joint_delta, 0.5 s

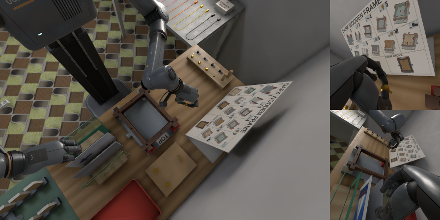R joints 3 66 0 126 93 -75 -35, 455 -258 245, 0 1 -100, 34 94 1, 31, tips 17 23 123, 26 70 125, 6 70 124, -13 40 67. L joints 23 34 -42 102 1 -94 86, 580 217 129, 2 4 -100, -75 -67 -4, 3, tips 17 -32 107, 25 -58 109, 6 -45 63, -14 -43 56. Torso joints 758. Base. Camera 697 -61 805, -23 26 -94, 67 74 4

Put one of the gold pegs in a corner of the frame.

R501500499500499500501499t500501500i500501500m500500500r500500500 L536488426484524639375497t502492497i500509495m500500500r500500500 B500500500
